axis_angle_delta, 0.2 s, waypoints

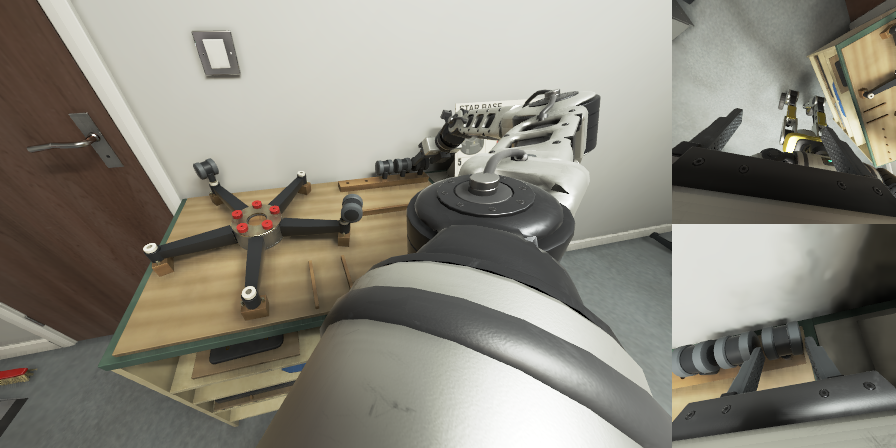R 180 -859 90, 41 -46 -79, -74 -67 0, 57. L 295 234 484, 0 0 -100, 0 -100 0, 110. Base. Head -60 42. Camera 82 -72 449, 37 -64 -67, -87 -50 0

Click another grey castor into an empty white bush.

right position: 0.3 -0.3 -0.5
base: 0.0 0.0 0.0
head: 0.1 0.0
